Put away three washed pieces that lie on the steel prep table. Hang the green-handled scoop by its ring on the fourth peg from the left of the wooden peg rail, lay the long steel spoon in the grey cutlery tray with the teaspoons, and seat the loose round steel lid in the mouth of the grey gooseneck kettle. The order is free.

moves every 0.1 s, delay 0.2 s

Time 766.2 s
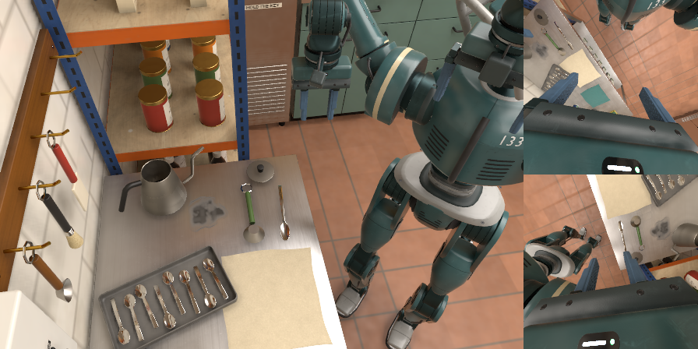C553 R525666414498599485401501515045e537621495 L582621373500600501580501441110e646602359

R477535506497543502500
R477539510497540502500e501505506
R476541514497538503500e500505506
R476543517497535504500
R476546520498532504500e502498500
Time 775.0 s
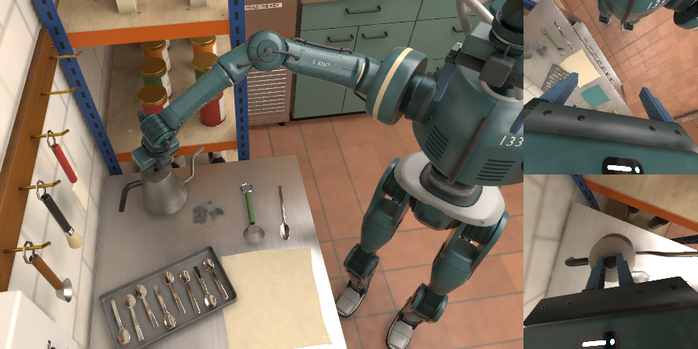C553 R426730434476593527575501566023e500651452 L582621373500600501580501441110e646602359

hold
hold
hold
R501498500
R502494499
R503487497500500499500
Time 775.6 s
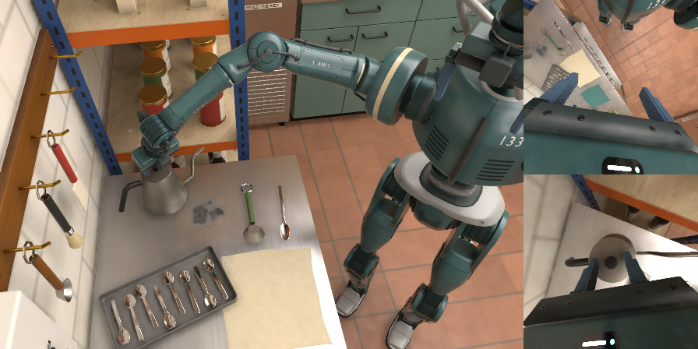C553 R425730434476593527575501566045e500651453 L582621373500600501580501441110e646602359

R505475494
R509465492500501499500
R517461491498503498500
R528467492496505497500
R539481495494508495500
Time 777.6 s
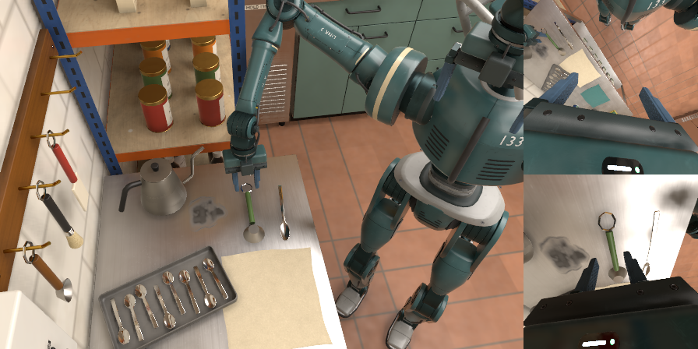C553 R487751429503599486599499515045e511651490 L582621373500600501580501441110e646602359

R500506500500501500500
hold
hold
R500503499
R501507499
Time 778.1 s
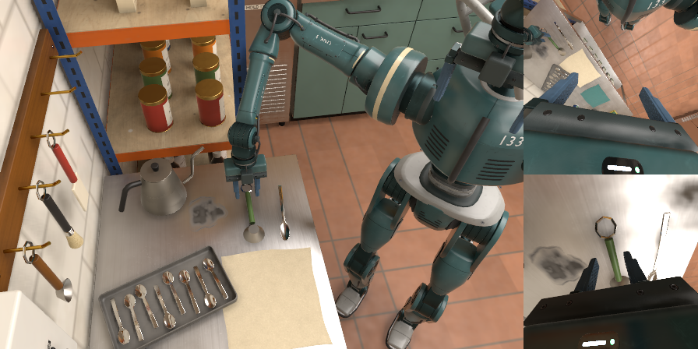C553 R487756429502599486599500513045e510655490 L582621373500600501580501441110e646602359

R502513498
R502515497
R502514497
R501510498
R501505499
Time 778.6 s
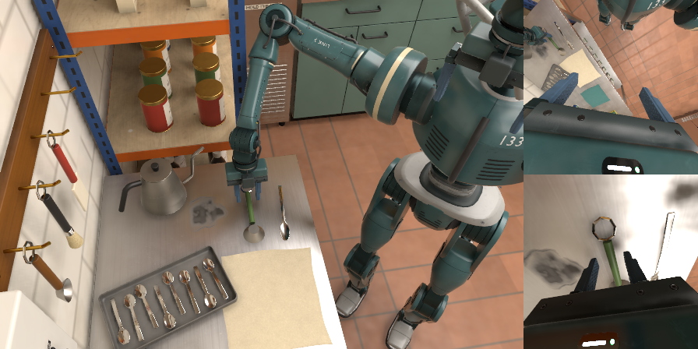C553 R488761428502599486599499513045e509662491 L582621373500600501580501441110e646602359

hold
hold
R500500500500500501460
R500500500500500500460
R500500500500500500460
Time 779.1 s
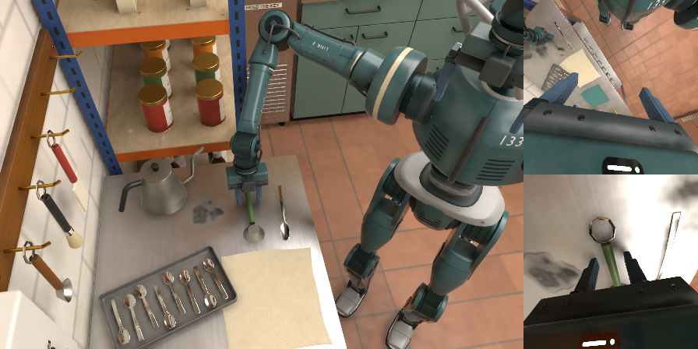C553 R488763428502599486599500513045e509664491 L582621373500600501580501441110e646602359

hold
hold
hold
hold
hold
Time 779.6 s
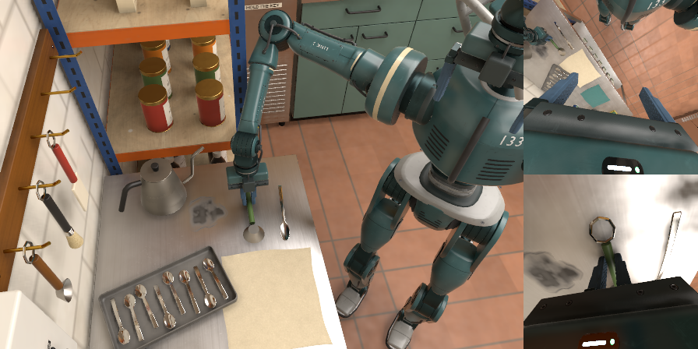C553 R488763428502599486599500513015e509664491 L582621373500600501580501441110e646602359

R502495500500499500500
R503489501
R505478502500498500500
R507467502501497500500
R506455503503495500500
R503447504505492501500
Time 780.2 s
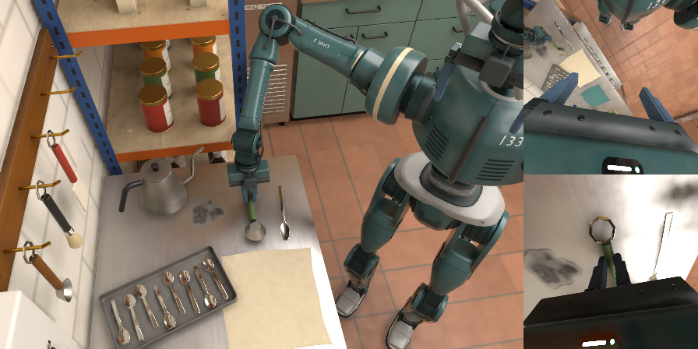C553 R490757428502599486599500516015e510652489 L581621373500600501580501441110e646602359

R495443505510487502500
R487444504514483504500
R476450503518481507500
R468456502520479509500
R463461501521478511500
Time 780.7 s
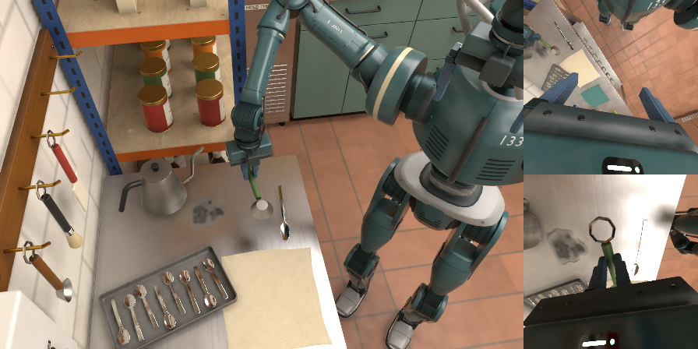C553 R488730430499600503593500536015e516635485 L582621373500600501580501441110e646602359

R461463500520477513500
R460464500519477516500
R459463499517477517500e506484480
R459462497516477518500e504492491
R459462496514477519500e501500502
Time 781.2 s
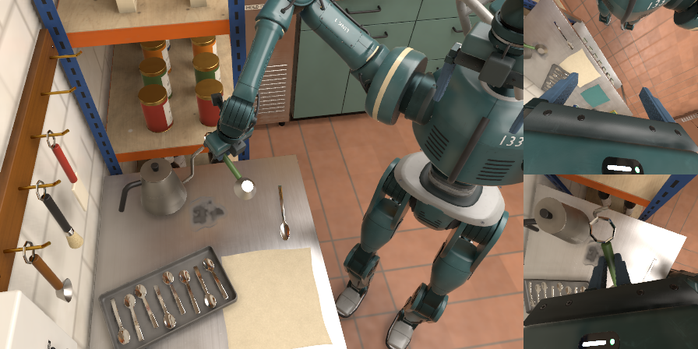C553 R469709431469590532572500570015e517624471 L582621373500600501580501441110e646602359

R458461495513477521500e503499505
R459461495511477522500e505496506
R460460493509477523500e503502515
R461460492507477523500e502506520
R461461492505478523500e503507518
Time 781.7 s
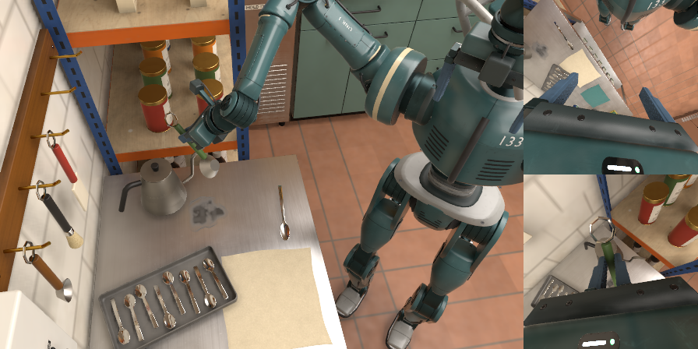C553 R447689429428563530538500592015e518624473 L582621373500600501580501441110e646602359

R461462490503480521500e503505515
R461464488502483518500e499507509
R461466488501487514500e496507503
R464472489500492509500e494505495
R469477490499495504500e493502489
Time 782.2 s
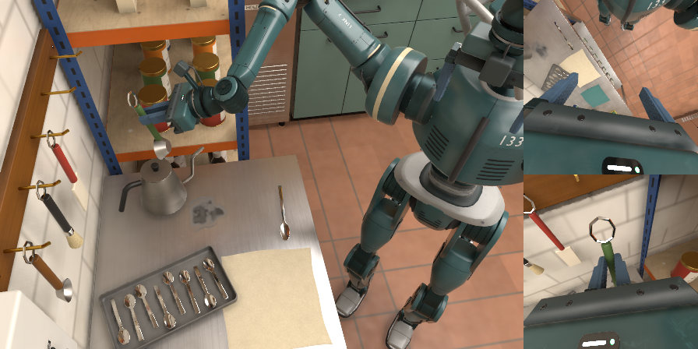C553 R427669424405530505505499600015e518627479 L582621373499600501580501441110e646602359

R478485492
R487491495
R494496498
hold
hold
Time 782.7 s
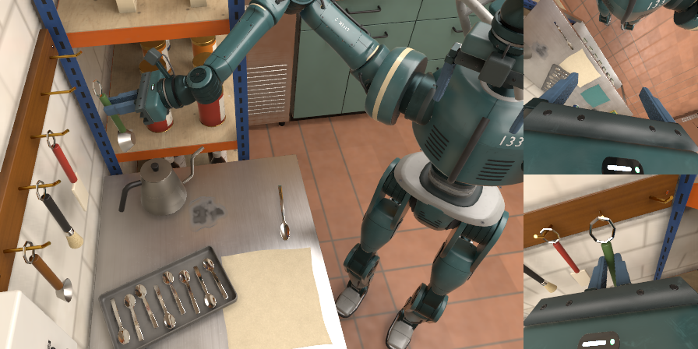C553 R415660420403525499499500600015e516627475 L582621373500600501580501441110e646602359

hold
R495500500500501501500
R489500501500501502500
R481501501500501503500
R476502501500501503500
R476503500500501504500
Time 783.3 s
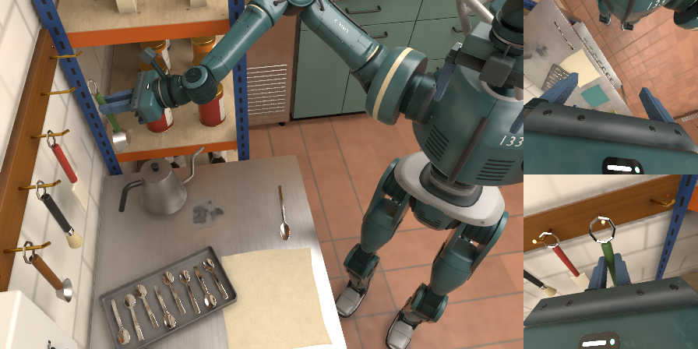C553 R411660420403523500500500600015e514629472 L582621373500600501580501441110e646602359

R478504499500501504500
R479504498500501504500
R480504498500500504500
R481505498500500505500
R483505499500500505500
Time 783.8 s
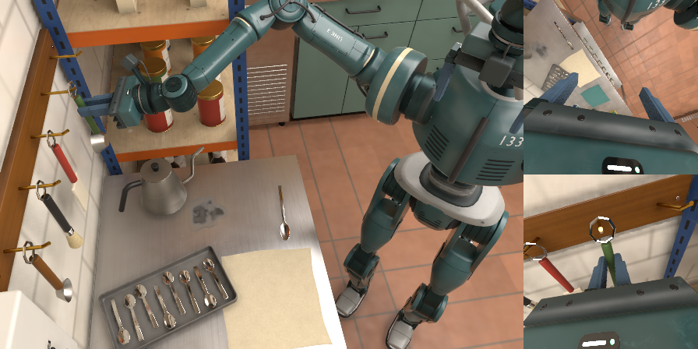C553 R399661420401516502502500600015e509634465 L582621373500600501580501441110e646602359

R488506499
R493507499500500502500
hold
hold
hold
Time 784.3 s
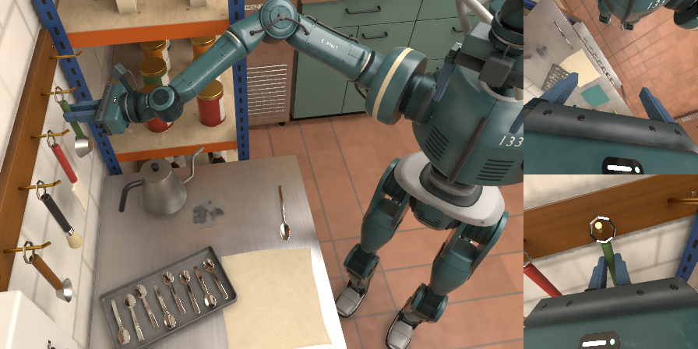C553 R393664419401510502502500600015e505639461 L582621373500600501580501441110e646602359

R500502501500500499528
hold
R500500500
hold
hold
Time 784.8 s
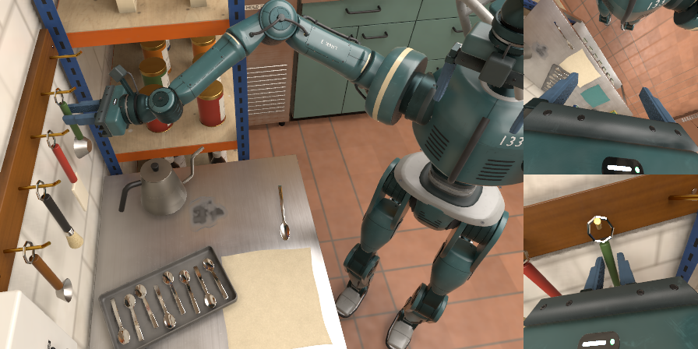C553 R393665419401511502502500600037e505639461 L582621373500600501580501441110e646602359

hold
R502500500e502497500
R507501501e503495504
R516502502500500499500
R526503504500500497500
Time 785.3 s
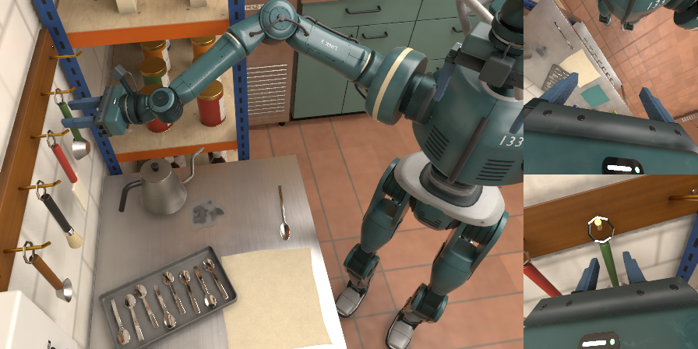C553 R393665419401511502502500600043e506637462 L581621373500600501580501441110e646602359

R537504505500500495500
R547506506500500494500e516488531
R553511505500498491500e519487531
R555518502500496487500e520488529
R553527500501495483500e519489524
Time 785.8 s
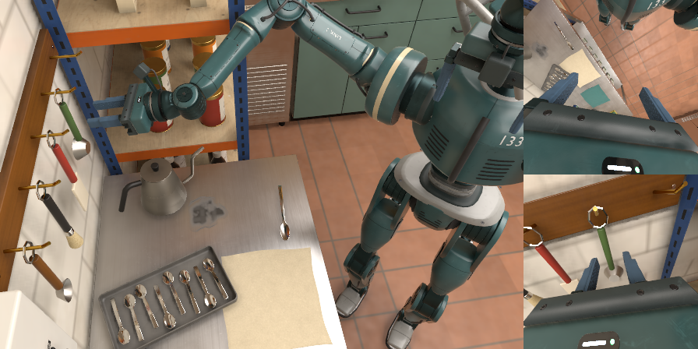C553 R411667421402518501501500600043e513632476 L582621373500600501580501441110e646602359

R550535497502493479500e518489518
R548539495502491476500e516488512
R548540494503490474500
R549540495504490474500
R549540495505489475500
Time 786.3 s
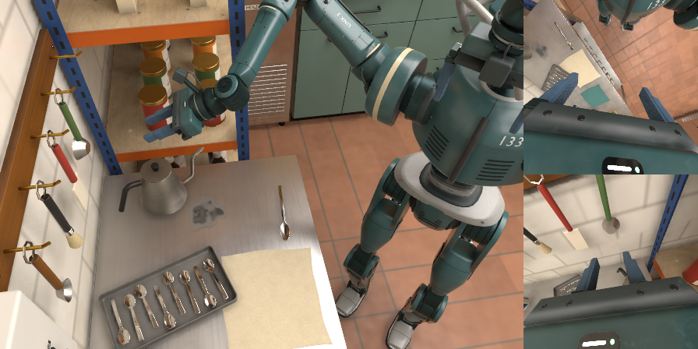C553 R437683420414550490488500599043e522627485 L582621373500600501580501441110e646602359

R549540495505488477500
R549540496506486478500
R549539498507483480500
R548537500507480482500
R547536501507478485500
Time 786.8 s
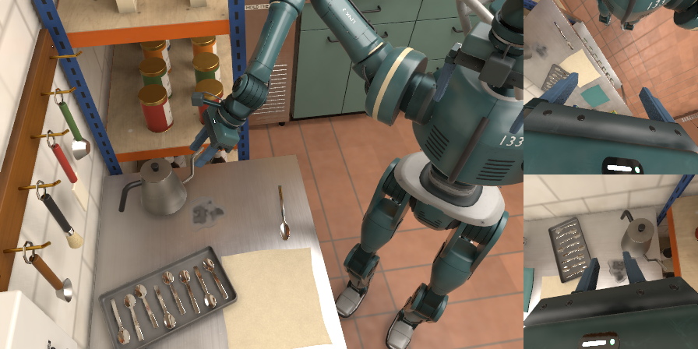C553 R465706417449583480463499593043e524626488 L582621373500600501580501441110e646602359

R546536502508476488500
R545536504508473490500
R543534505507471492500
R541533506506470494500
R539533506505470496500
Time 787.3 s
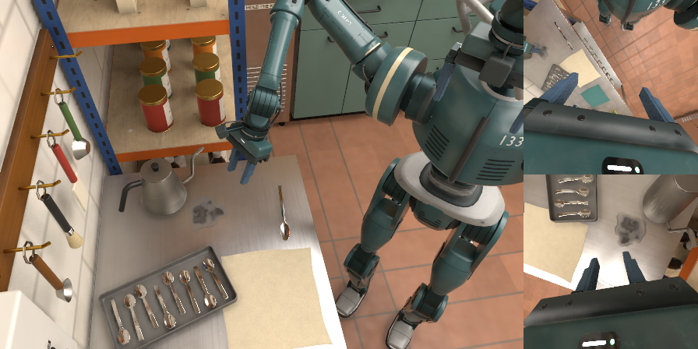C553 R487723418475594476430499571043e522633492 L582621373500600501580501441110e646602359

R536534505503470498500e491512498
R533534502501472499500
R528535500499474500500
R524536498497477500500
R518534496494480500500
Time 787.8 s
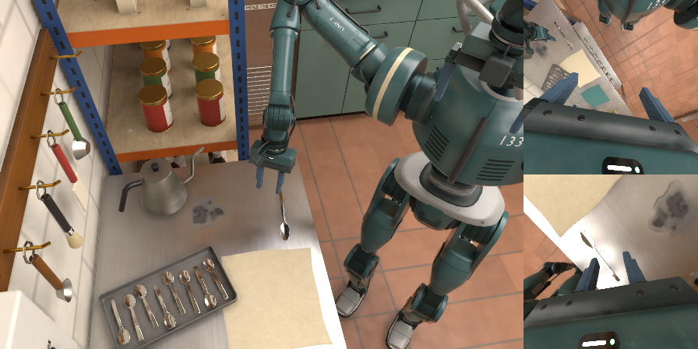C553 R505741420493596474404500526043e516641492 L582621373500600501580501441110e646602359

R513529495493484500500
R508522495493489500500
R505515496495493500500
R502509498497496500500
hold
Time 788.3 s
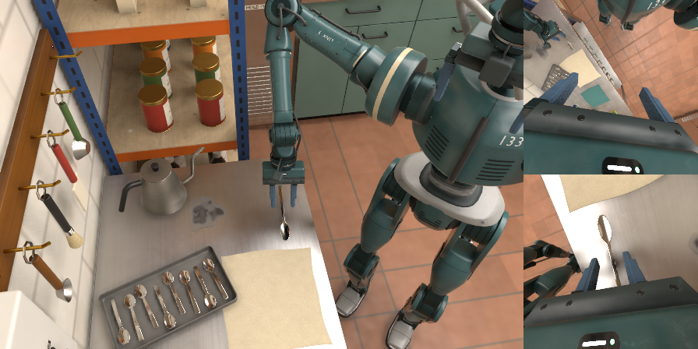C553 R512756418502593464400500497043e512654492 L582621373500600501580501441110e646602359

hold
hold
R500501500
R499503500
R499505501
R499505501
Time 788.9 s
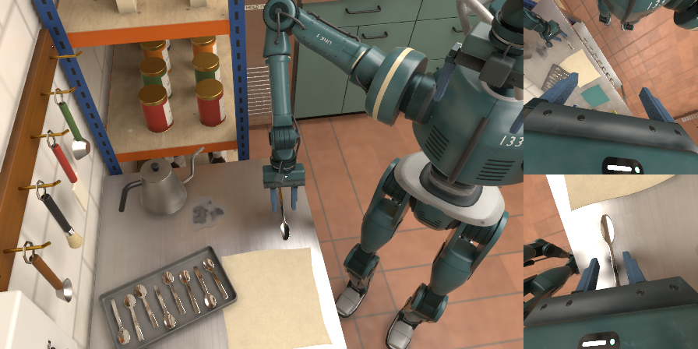C553 R513758418503593462400500494043e511655493 L582621373500600501580501441110e646602359

R499505500
R499505500
R499506500
R500506501
R500505501
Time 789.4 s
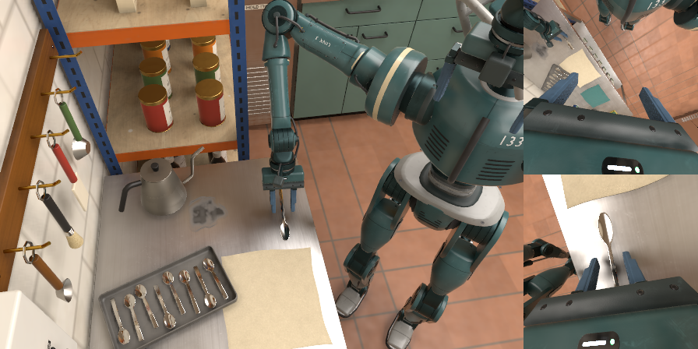C553 R512760418503593462400500494043e511658493 L582621373500600501580501441110e646602359

R499505501
R500505500
R500506500
R500506500
R500505500
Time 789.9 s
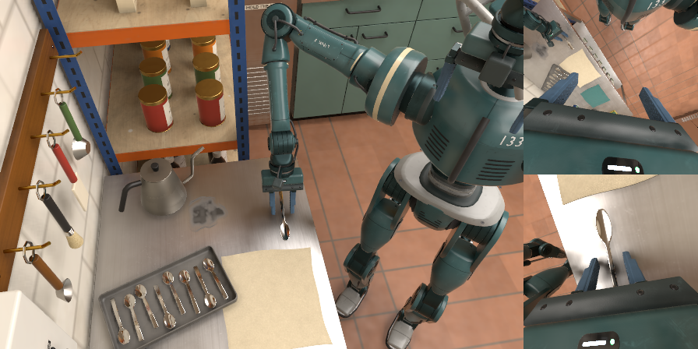C553 R512763418503593462400500494043e510661493 L582621373500600501580501441110e646602359

R500505500
R500500500
hold
hold
hold
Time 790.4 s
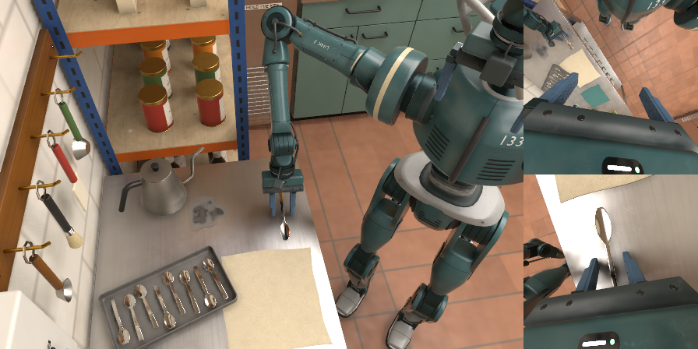C553 R512764418502593463400500494043e510662493 L582621373500600501580501441110e646602359

hold
hold
R500500500500500500460
R500500500500500500460
R500500500500500500461
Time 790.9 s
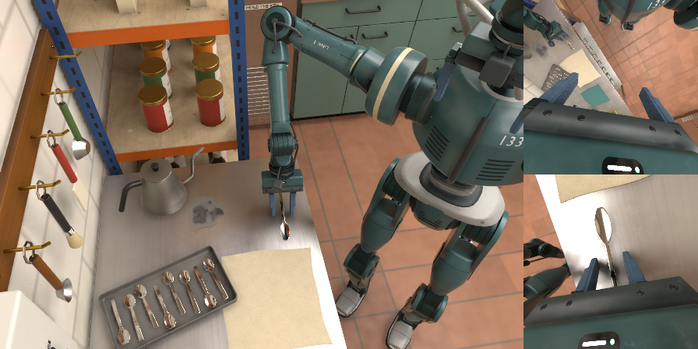C553 R512764418502593463400500494039e510662493 L582621373500600501580501441110e646602359

hold
hold
hold
hold
hold
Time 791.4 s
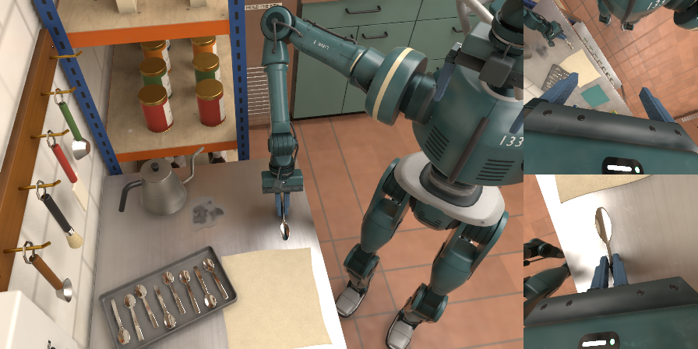C553 R512764418502593463400500494009e510662493 L582621373500600501580501441110e646602359

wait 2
R502496498
R503490497
R504480493
R503472489500502500500
R498468481500506500500
R489469473500510500500
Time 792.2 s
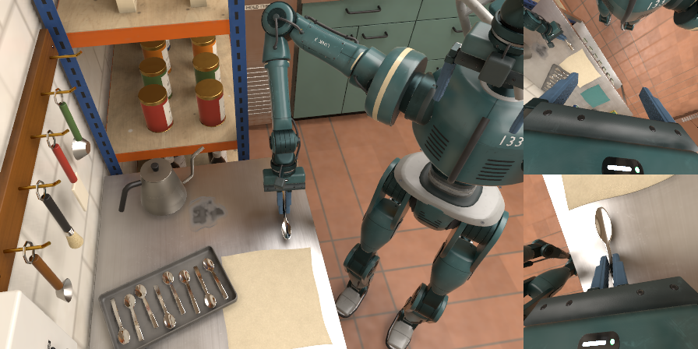C553 R513757415502593463400500495009e511657493 L582621373500600501580501441110e646602359

R476477465500514500500
R464486461500519500500
R458493459500522501500e495595488
R455497458500523501500e496590470
R455498456500522501500e496573454
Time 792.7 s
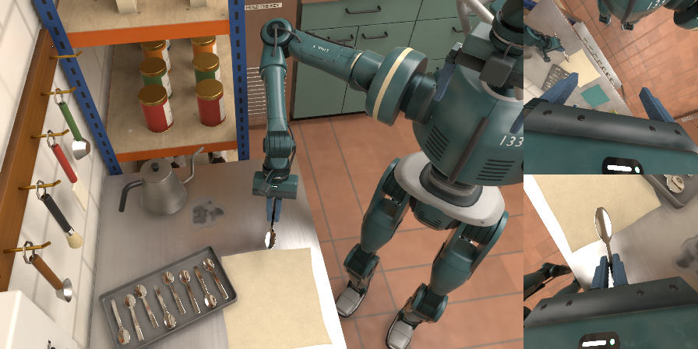C553 R500746398492593464403501523009e509682492 L581621373500600501580501441110e646602359

R455499457500523501500
R455499458500523501500
R455499458500523502500
R455499458500523502500
R455499459500523502500
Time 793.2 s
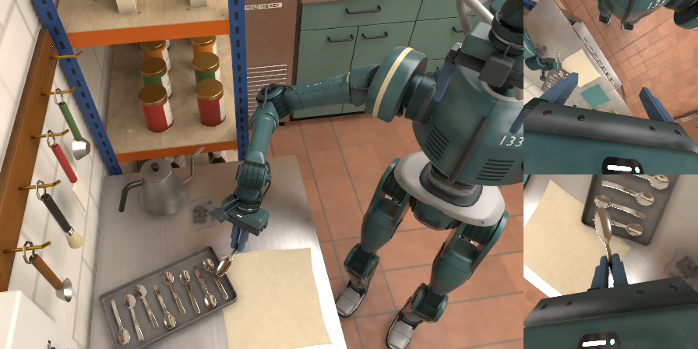C553 R477745377479593470420501560009e507709465 L582621373500600501580501441110e646602359

R454500461500522501500
R454503463500521501500
R454511470500517502500
R456517478500513502500
R462522489500508502500
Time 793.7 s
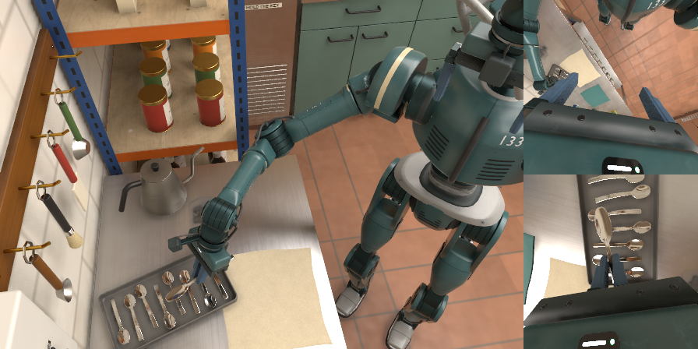C553 R455747357470593480447501585009e507708434 L582621373500600501580501441110e646602359

R469522496
R478518501500501503500
R485511501
R492505501
hold
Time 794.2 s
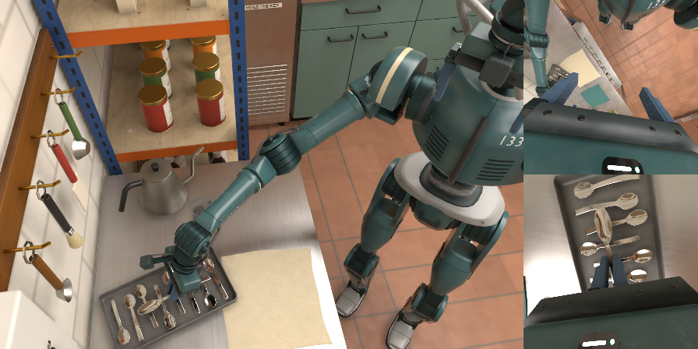C553 R442756354467593482453500589009e510703421 L582621373500600501580501441110e646602359

hold
hold
hold
R499500501
hold
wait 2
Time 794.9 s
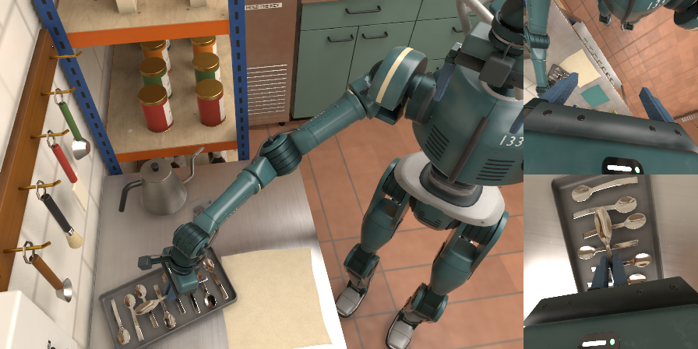C553 R441757355466593482453500588009e510703420 L582621373500600501580501441110e646602359

R499501500
R498502500
R497503500
R497503500
R498504500
R499504499
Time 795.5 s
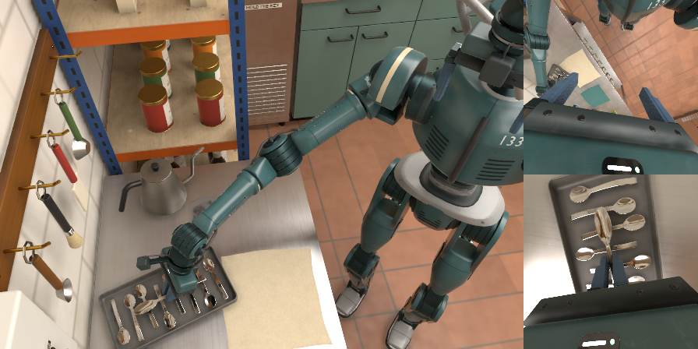C553 R440758355467593482453500588009e510702419 L582621373500600501580501441110e646602359

R500505499
R500505499
R500505500
R500505500
R500506501
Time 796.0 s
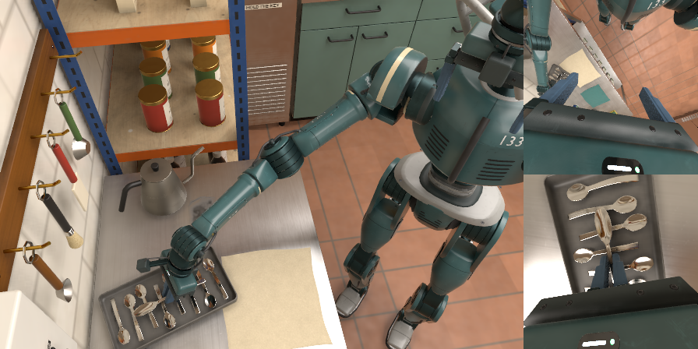C553 R440760355466593482453500588009e511702417 L582621373500600501580501441110e646602359

R500500500
hold
hold
hold
hold
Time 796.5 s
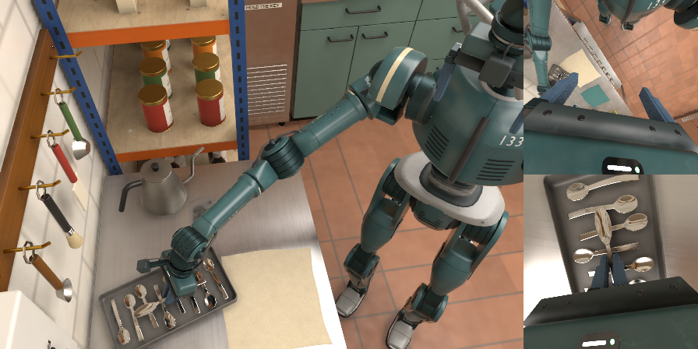C553 R440761354466593482453500588009e511702417 L581621373500600501580501441110e646602359

hold
R500500500500500500536
hold
hold
hold
hold
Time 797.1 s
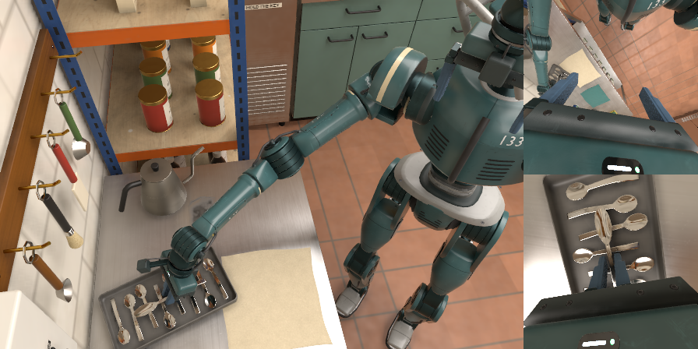C553 R440761355466593482453500588023e511702417 L582621373500600501580501441110e646602359

hold
hold
R500497501
R501492501
R503483502
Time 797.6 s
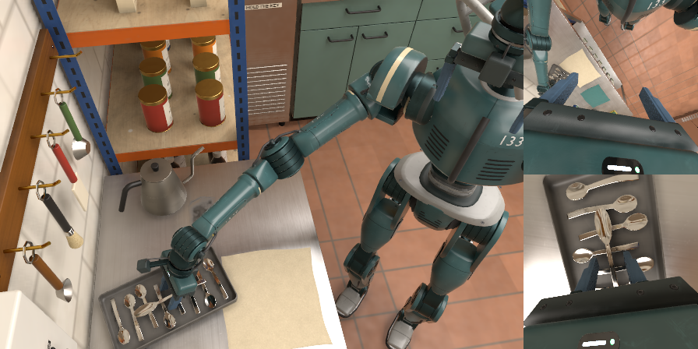C553 R440761355466593482453500588045e511702418 L582621373500600501580501441110e646602359

R506472502
R509460504
R514449507
R518444510
R522444512
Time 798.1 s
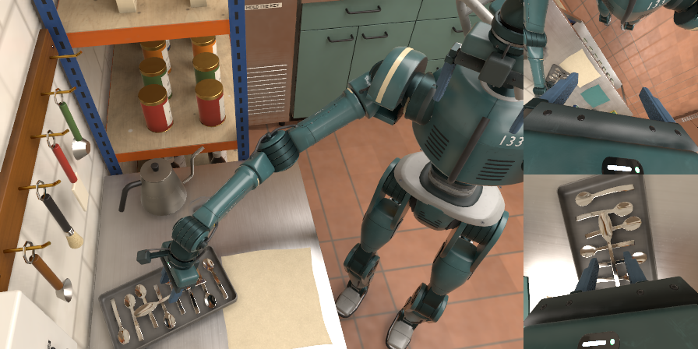C553 R443747356466592482453500588045e506701427 L582621373500600501580501441110e646602359

R523451512
R520460511
R515472508e497496505
R509482505
R505491502
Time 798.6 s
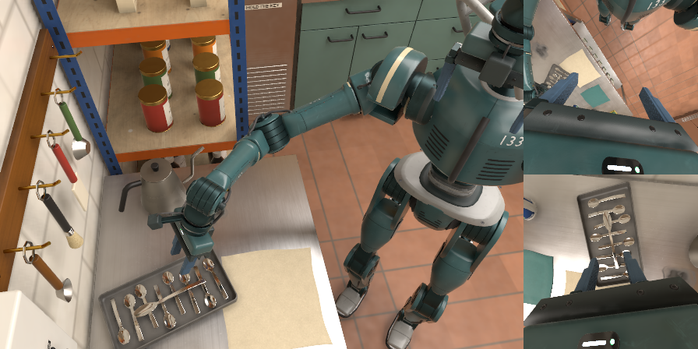C553 R453722362466592482453500588045e503698435 L582621373500600501580501441110e646602359

hold
R500499500
hold
hold
hold
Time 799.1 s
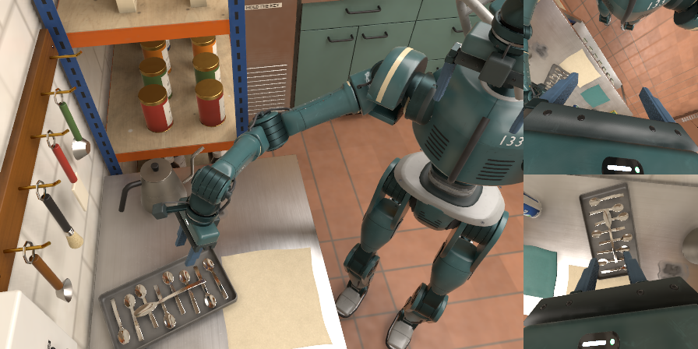C553 R455718363466592482453500588045e503697435 L582621373500600501580501441110e646602359

hold
R501500499
hold
hold
hold
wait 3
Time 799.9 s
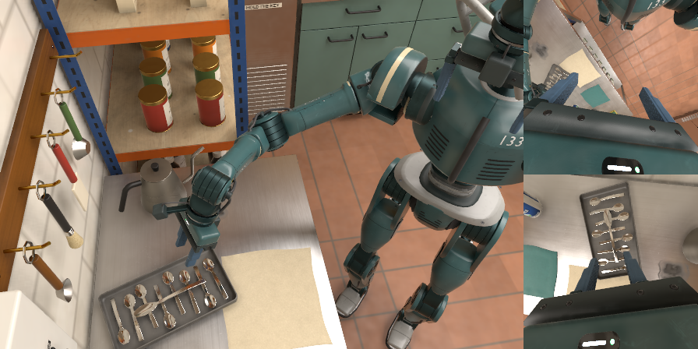C553 R455718362466592482453500588045e503697435 L582621373500600501580501441110e646602359

hold
hold
hold
hold
hold
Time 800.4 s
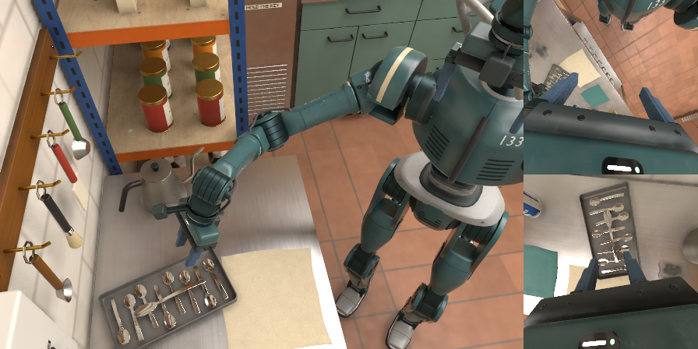C553 R455718362466592482453500588045e503697435 L582621373500600501580501441110e646602359

done
